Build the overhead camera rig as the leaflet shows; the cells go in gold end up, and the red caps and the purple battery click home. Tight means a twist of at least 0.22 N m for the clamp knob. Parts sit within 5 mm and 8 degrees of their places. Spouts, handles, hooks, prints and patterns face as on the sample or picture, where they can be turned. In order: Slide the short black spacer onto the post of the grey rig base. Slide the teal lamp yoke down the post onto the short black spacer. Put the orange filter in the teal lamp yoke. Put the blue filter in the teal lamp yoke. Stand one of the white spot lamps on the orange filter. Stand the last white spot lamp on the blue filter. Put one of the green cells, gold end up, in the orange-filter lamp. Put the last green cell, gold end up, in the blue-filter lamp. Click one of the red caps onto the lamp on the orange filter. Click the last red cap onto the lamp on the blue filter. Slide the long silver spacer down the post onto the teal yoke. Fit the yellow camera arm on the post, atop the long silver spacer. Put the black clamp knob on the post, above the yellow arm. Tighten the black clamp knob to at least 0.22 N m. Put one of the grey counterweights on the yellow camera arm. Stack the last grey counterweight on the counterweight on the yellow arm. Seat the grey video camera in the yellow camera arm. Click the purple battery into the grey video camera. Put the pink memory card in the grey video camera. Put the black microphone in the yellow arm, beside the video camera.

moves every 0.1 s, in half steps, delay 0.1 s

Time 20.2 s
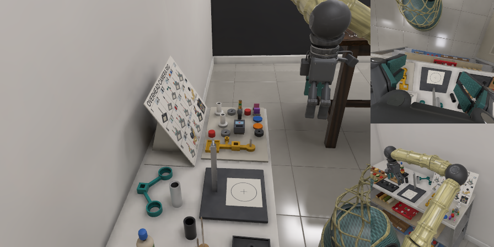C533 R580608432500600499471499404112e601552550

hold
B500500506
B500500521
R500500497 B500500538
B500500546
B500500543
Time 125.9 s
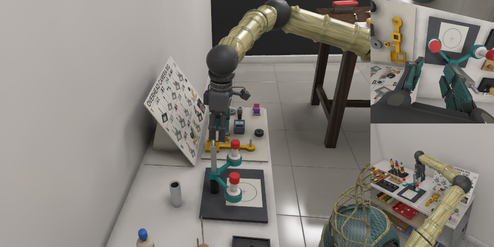C533 R511637449495600495471494405048e580581552

R402528473504500498500
R409528458504500498500
R420528440504500498500
R429526428503500500500
R442524418503500500500
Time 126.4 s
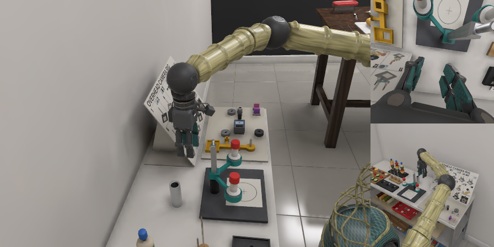C533 R488644437499600497471497404048e574591523

R452522414503500500500
R468524423e510544372
R479526441
R490524467
R496518485
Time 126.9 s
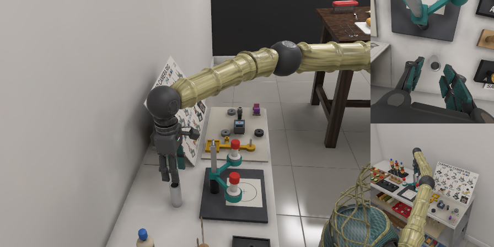C533 R479651421501600499471499404048e576601493

R499510494
hold
hold
hold
R500500503
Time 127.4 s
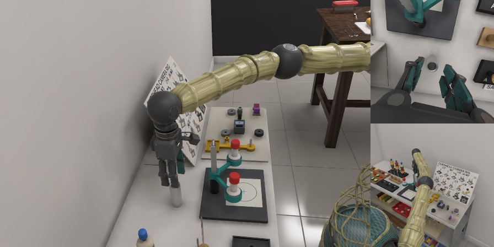C533 R479652420500600499471499404048e576602493

hold
hold
hold
R500508500
R500520500
R499534502503500500500
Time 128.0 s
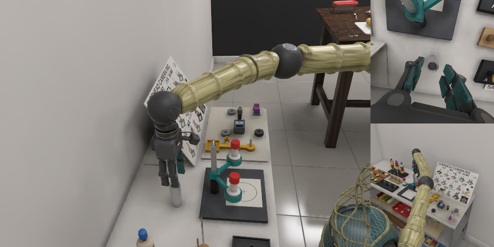C533 R479653420500600499471499404048e575603493

R499540502
R501540498
R500536500
R502528501
R500516500
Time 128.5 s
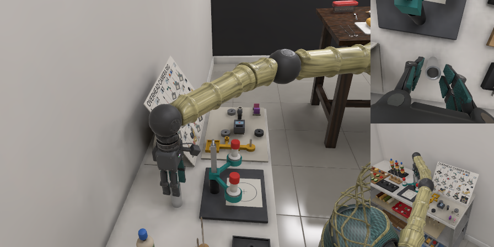C533 R479664421500600500471500404048e575608494

hold
R500500500
hold
R502500501500500500478
hold
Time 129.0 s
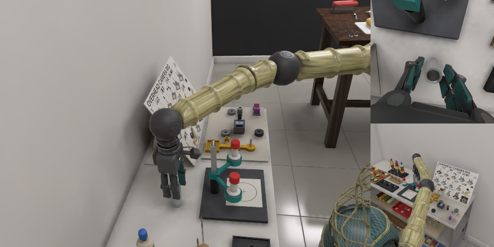C533 R479665421500600500471500404047e575608494

hold
hold
hold
R500500500500500500492
hold
hold
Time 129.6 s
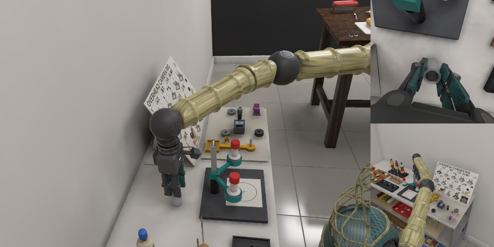C533 R479665421500600500471500404032e575608494

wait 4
R500486500
R500466500
R503432500
R503408500
R504394501
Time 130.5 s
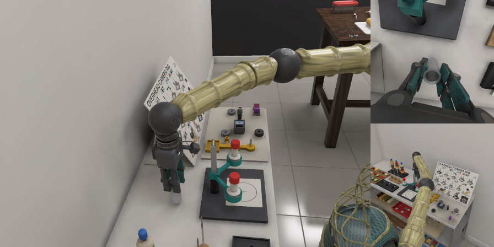C533 R479655421500600500471500404032e576602493

R510390503
R522390507
R536394509
R551402516498500499500
R561410519
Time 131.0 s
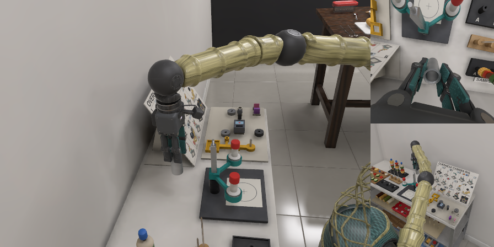C533 R485627422499600500471500404032e577585500

R569414522
R574418521
R573426520
R565440520
R549472515
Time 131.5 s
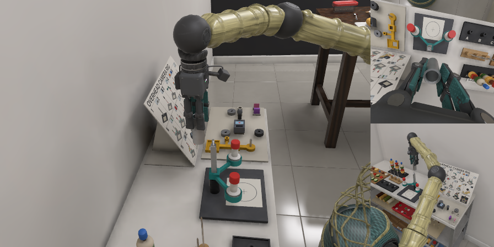C533 R504605427499600499471499404032e580571519

R534506511
R518524506
R506522502
hold
R501504498
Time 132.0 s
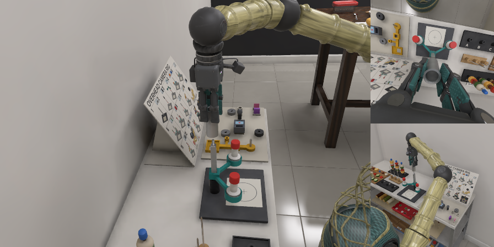C533 R510607429500600499471499404032e580572525

hold
hold
hold
hold
R501510498
R501524498
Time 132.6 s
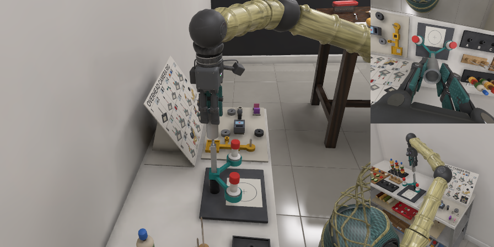C533 R510608429500600499471499404032e580572525

R501534498502500501500
R501536498500500503500
R503532500
R502530501
R500544500
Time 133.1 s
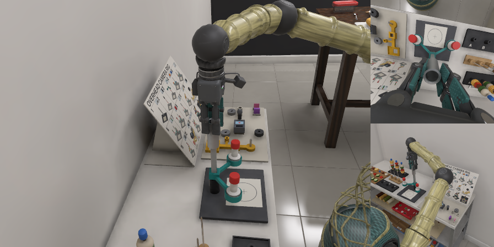C533 R511617429499600500471499404032e578576528

R501562498
R500574500
R500576500
R501570498
R501556498
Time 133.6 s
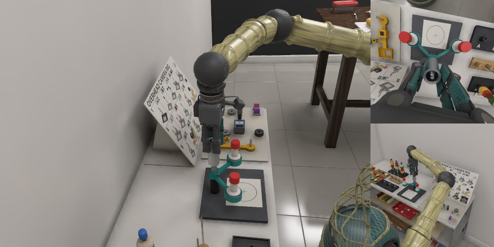C533 R510636429499600500471499404032e575585530

R502536501
R502516501
R500504500
R500502500
hold
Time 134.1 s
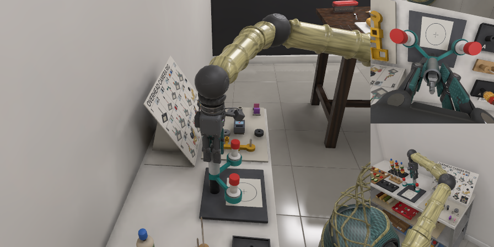C533 R510641429499600500471499404032e575587531

hold
hold
R500500500500500500513
hold
hold
